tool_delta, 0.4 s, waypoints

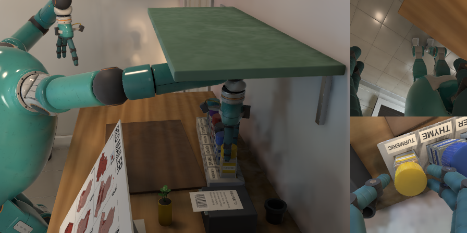R 145 497 931, 0 100 7, 22 -7 97, 52, tips 0 -35 145, 12 34 147, -12 34 147. L -445 422 1592, 0 100 1, 61 1 -80, 126, tips 0 75 145, 12 -74 147, -12 -74 147. Base. Camera 617, 0 40 92, 100 0 0

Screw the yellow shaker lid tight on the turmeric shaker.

R540495502499520486501t500500500i500501500m500501500 L500500500 B500500500
